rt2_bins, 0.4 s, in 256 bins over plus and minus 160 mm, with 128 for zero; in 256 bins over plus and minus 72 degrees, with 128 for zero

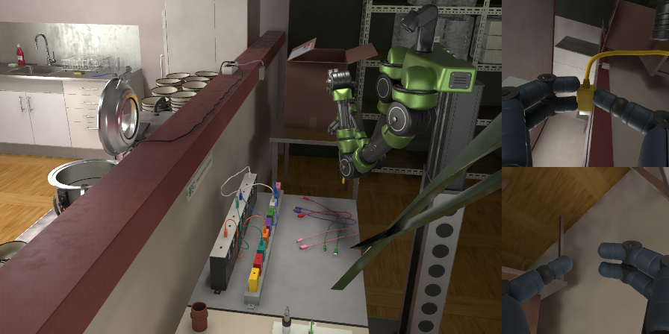R 302 -658 290, 36 -20 -91, 64 76 9, 26, tips 0 -22 130, 12 21 130, -12 21 131. L 341 -344 652, 18 -98 10, -13 -13 -98, 12, tips 0 15 129, 12 -14 130, -12 -13 130. Base. Camera 362 1750 1097, 15 -91 -39, -99 -17 1

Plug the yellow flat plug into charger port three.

0 128 128 128 128 128 128 203 128 128 128 128 128 128 128 128 128 128 128 128 128 128 128 255 128 128 128 128 128 128 128 128 128 128 128 128
